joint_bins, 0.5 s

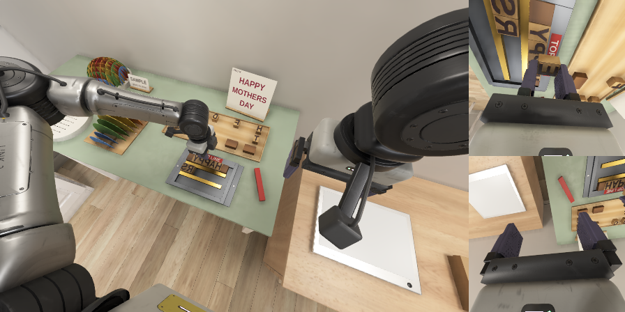R joints 117 31 -85 120 120 -94 91, 360 -79 319, 0 0 -100, 0 100 0, 94. L joints 106 48 -119 119 91 -71 -21, 447 222 76, 0 0 -100, 100 2 0, 31. Torso joints 297. Camera 220 23 568, 44 17 -88, 36 -93 0

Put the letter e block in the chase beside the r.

128 128 128 128 128 128 128 255 123 141 122 164 105 130 157 68 128
